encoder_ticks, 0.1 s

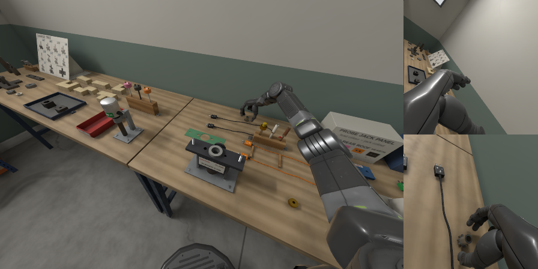R joints 75 43 -43 42 75 -66 -34, 667 -453 848, 0 0 -100, 93 36 0, 51, tips 15 14 125, 24 81 126, 6 79 125, -10 40 66, -21 39 59. L joints 27 114 45 142 -106 59 -26, 334 183 1341, 71 -70 -8, -70 -68 -20, 96, tips 15 12 123, 21 -106 124, 4 -106 125, -13 -107 122, -28 -104 102. Torso joints 218. Base. Head -15 38. Camera 132 -23 1308, 69 -20 -70, -26 -97 3
2900,2533,1559,2521,2903,1293,1663,51,15,14,125,24,81,126,6,79,125,-10,40,66,-21,39,59,2361,3344,2562,3662,839,2716,1755,96,15,12,123,21,-106,124,4,-106,125,-13,-107,122,-28,-104,102,218,0,0,2048,1877,2480

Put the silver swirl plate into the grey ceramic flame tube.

2901,2533,1559,2521,2903,1292,1663,43,15,18,125,24,76,126,6,74,125,-10,40,65,-21,39,60,2361,3344,2562,3662,839,2716,1755,96,15,12,123,21,-106,124,4,-106,125,-13,-107,122,-28,-104,102,218,0,0,2048,1877,2479
